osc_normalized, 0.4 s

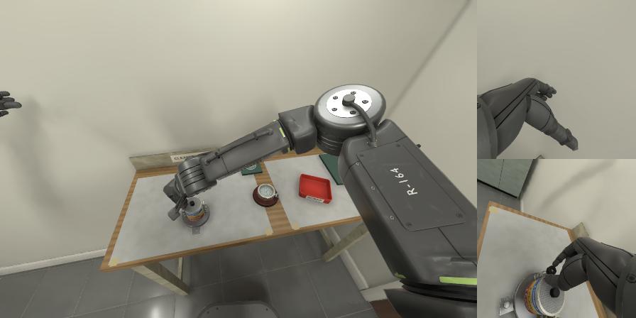R 398 169 84, 1 0 -100, 53 85 0, 10, tips 14 23 104, 13 55 105, 6 37 60, -8 34 54, -18 34 48. L 500 502 366, 79 -58 -22, -58 -81 3, 81, tips 13 10 103, 18 -89 104, 3 -90 105, -11 -90 102, -24 -88 86. Base. Camera 135 0 518, 72 -3 -69, -3 -100 0

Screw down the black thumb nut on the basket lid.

[0.000, 0.000, 0.000, 0.000, 0.000, 0.000, 0.95, -0.080, 0.048, 0.001, 0.072, -0.041, 0.001, 0.000, 0.000, 0.000, 0.000, 0.000, 0.000, 0.000, 0.000, 0.000, 0.000, 0.000, 0.000, 0.000, 0.000, 0.000, -1.00, 0.000, 0.000, 0.000, 0.000, 0.000, 0.000, 0.000, 0.000, 0.000, 0.000, 0.000, 0.000, 0.000, 0.000, 0.000, 0.000, 0.000, 0.000]
